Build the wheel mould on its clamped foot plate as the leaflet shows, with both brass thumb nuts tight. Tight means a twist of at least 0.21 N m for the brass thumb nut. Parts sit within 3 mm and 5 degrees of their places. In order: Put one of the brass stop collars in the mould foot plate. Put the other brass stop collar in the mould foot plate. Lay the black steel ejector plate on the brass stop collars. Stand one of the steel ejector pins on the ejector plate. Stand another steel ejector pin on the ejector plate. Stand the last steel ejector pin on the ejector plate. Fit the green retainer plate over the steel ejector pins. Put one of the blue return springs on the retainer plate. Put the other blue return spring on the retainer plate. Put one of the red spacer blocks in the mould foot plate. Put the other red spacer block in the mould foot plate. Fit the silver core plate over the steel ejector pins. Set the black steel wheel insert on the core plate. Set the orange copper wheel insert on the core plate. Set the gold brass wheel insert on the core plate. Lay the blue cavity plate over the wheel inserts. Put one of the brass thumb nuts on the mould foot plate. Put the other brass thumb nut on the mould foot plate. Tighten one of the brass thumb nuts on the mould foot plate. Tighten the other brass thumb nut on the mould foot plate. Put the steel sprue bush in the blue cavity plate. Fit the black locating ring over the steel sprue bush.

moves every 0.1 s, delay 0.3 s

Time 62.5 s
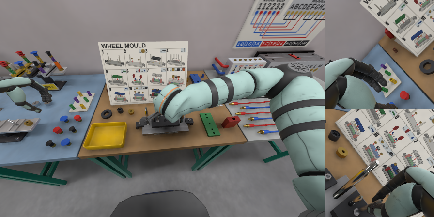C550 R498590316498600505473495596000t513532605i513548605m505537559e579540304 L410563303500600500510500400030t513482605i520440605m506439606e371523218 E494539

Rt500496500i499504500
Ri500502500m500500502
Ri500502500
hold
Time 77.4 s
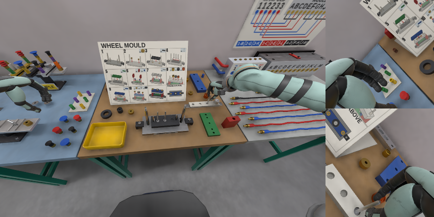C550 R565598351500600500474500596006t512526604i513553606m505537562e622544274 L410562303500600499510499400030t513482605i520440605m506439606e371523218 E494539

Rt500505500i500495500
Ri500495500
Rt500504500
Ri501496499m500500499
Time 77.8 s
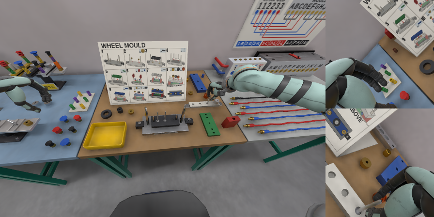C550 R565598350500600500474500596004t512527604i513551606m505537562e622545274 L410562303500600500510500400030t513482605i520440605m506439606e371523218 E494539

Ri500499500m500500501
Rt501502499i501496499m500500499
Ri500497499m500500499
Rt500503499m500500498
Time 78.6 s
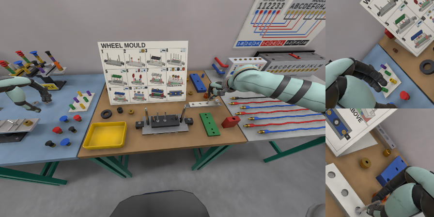C550 R565598350500600500474500596000t513531604i514546605m505537560e622545274 L410562303500600500510500400030t513482605i520440605m506439606e371523218 E494539

R491461494
R485457489
R478458485
R473461482e492483508
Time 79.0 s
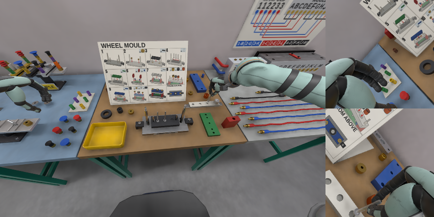C550 R564589350500600500474500596000t512531604i514547605m505537560e622542273 L410562303500600500510500400030t513482605i520440605m506439606e371523217 E494539

R469465479
R467468478
R465471477
R464473476
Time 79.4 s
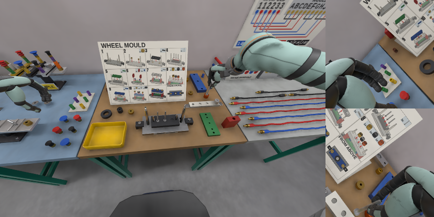C550 R552570342500600501474500597000t512531604i514547605m505537560e619533276 L410562303500600499510499400030t513482605i520440605m506439606e371522218 E494539

R463477475
R463482475
R465490476
R468498478
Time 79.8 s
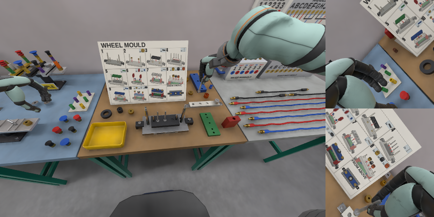C550 R536559332501600501474500597000t512531604i514547605m505537560e611527283 L410562303500600499510499400030t513482605i520440605m506439606e371522218 E494539

R472508481
R476518484
R482527487
R487534490
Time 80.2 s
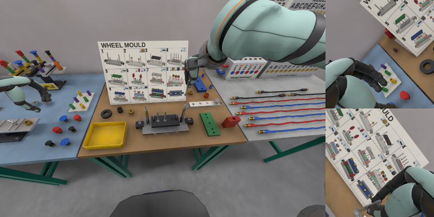C550 R521558322501600501474500597000t512531604i514547605m505537560e601522289 L410562303500600500510500400030t513482605i520440605m506439606e371523218 E494539

R492541493
R496544495
R499538497
R500529498
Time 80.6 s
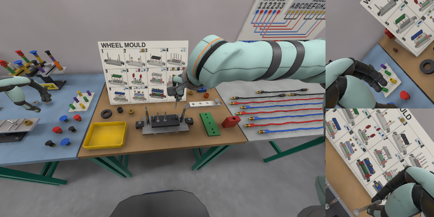C550 R514574318501600500474500596000t512531604i514547605m505537560e596528295 L410562303500600500510500400030t513482605i520440605m506439606e371522218 E494539

R501515499
R501503499
hold
hold
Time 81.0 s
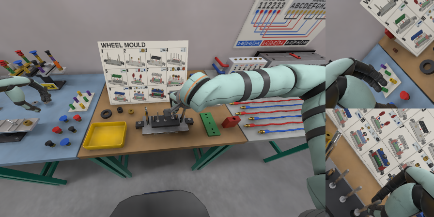C550 R514587318500600500474500596000t512531604i514547605m505537560e595536297 L410562303500600499510499400030t513482605i520440605m506439606e371522217 E494539

R501499499
hold
R502500499502499502500t501502500m500500499
R502500499504499503500
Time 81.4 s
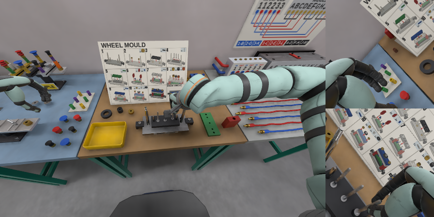C550 R514587318500600500474500596000t512531604i514547605m505537560e595537297 L410562303500600500510500400030t513482605i520440605m506439606e371523217 E494539

R501501499
R501501499
hold
hold
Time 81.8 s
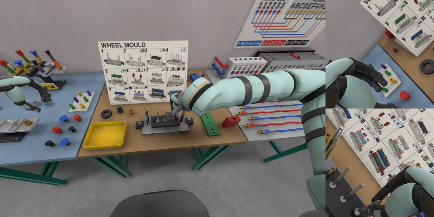C550 R514587318498600504473496596000t513531605i514547605m505537559e596538297 L410562303500600500510499400030t513482605i520440605m506439606e371523217 E494539

hold
hold
hold
hold
R502499499
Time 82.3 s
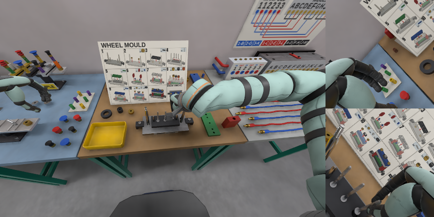C550 R514588318498600504473496596000t513531605i514547605m505537559e596538297 L410562303500600500510500400030t513482605i520440605m506439606e371522217 E494539

hold
hold
hold
R500499498
R500500497
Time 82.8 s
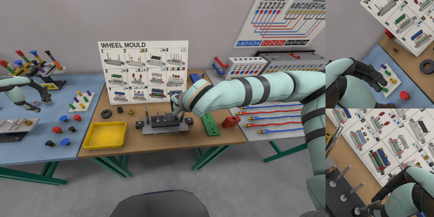C550 R514588318498600504473496596000t513531605i514547605m505537559e597539296 L410562303500600500510500400030t513482605i520440605m506439606e371523217 E494539

R500501497
R501502498
R501501499
hold
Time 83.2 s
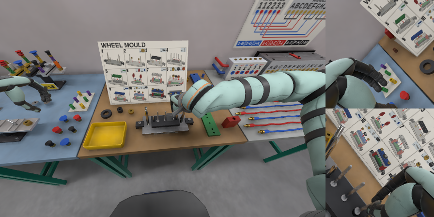C550 R514589317498600504473496596000t513531605i514547605m505537559e596539297 L410562303500600500510500400030t513482605i520440605m506439606e371522217 E494539

hold
hold
R501499500
R501500500
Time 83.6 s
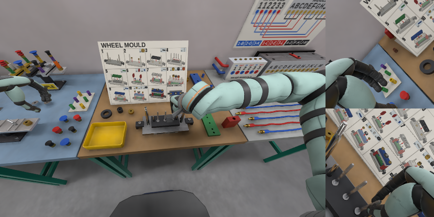C550 R514589317498600504473496596000t513531605i514547605m505537559e596539297 L410562303500600500510500400030t513482605i520440605m506439606e371522217 E494539

R501501499
hold
hold
hold
Ri500499500
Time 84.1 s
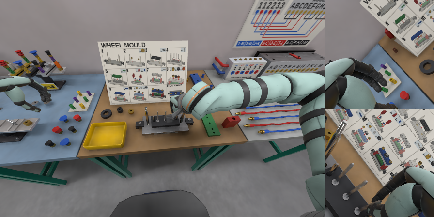C550 R514590317498600504473496596000t513531605i514547605m505537559e597540297 L410562303500600500510500400030t513482605i520440605m506439606e371522217 E494539

Rt500501500i500499500
Rt500499500i500501500
Rt500498500i500502500
Rt500497500i500503500
Rt500496500i499503500
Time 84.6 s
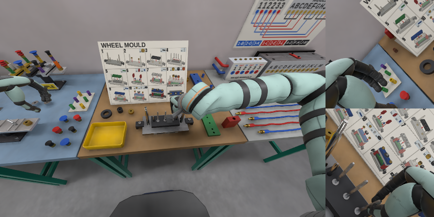C550 R514590317498600504473496596000t513531605i513547606m505537559e597540297 L410562303500600500510500400030t513482605i520440605m506439606e371522217 E494539

Ri499504500m500500501
Rm500500502
hold
Ri500501500m500500502
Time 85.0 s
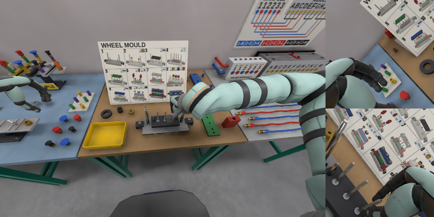C550 R514590317498600504473496596003t513527605i513550606m505537559e597540297 L410562303500600500510500400030t513482605i520440605m506439606e371523217 E494539

R501492499
R501480499m500500501
R501468499m500500501
R500459499
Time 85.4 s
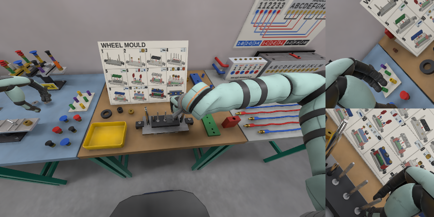C550 R514589317498600504473496596006t513526605i513552605m505537561e597539297 L410562303500600499510499400030t513482605i520440605m506439606e371522217 E494539

R500460499
R501468499
R501479499
hold
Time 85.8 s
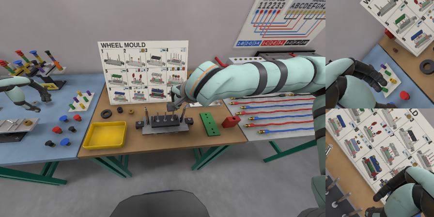C550 R514575317498600504473496596006t513526605i513552606m505537562e597531295 L410562303500600500510500400030t513482605i520440605m506439606e371523217 E494539

hold
R501499499
hold
Rt500499500i500502500m500500501
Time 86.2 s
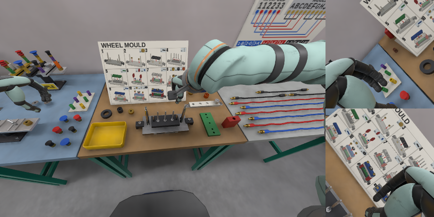C550 R514568317498600504473496596006t513526605i513552606m505537562e597526293 L410562303500600499510499400030t513482605i520440605m506439606e371523217 E494539

Rt500491502i500511502m499500510
Rt500479502i501522502m498509527
Rt500469499i504530499m498531539
Rt500471497i504526497m500548533
Ri505517497m501539518
Ri504508498m502525503
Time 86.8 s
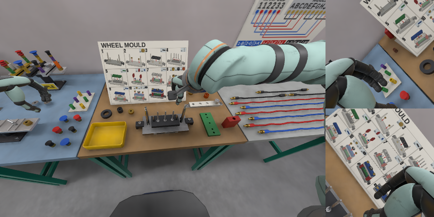C550 R514568317498600504473496596019t512518606i513562607m505537573e597526294 L410562303500600500510500400030t513482605i520440605m506439606e371522217 E494539

Rm501513499
hold
Rt500504501i501499501m500499500
R507499499500496500500t500509501i501495501m500495500
